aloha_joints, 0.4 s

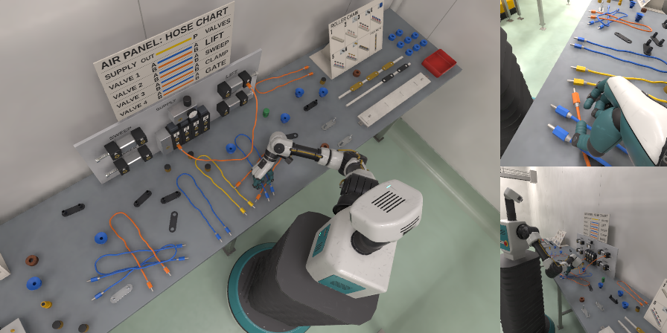R joints -10 45 106 86 -79 -37, 292 -280 892, -35 26 -90, 60 80 0, 11, tips 17 28 106, 17 65 108, 6 44 74, -10 40 66, -21 39 60. Torso joints 462. Base. Camera 284 337 2301, 7 -43 -90, -92 -37 11
[-0.176, 0.779, 1.855, 1.503, -1.381, -0.641, 0.12, 0.017, 0.028, 0.106, 0.017, 0.065, 0.108, 0.006, 0.044, 0.074, -0.010, 0.040, 0.066, -0.021, 0.039, 0.060, 0.462, 0.000, 0.000, 0.000]

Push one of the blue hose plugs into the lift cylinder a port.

[-0.350, 1.015, 1.906, 1.673, -1.061, -0.574, 0.09, 0.018, 0.031, 0.105, 0.018, 0.063, 0.107, 0.006, 0.044, 0.074, -0.010, 0.041, 0.066, -0.021, 0.039, 0.060, 0.462, 0.000, 0.000, 0.000]
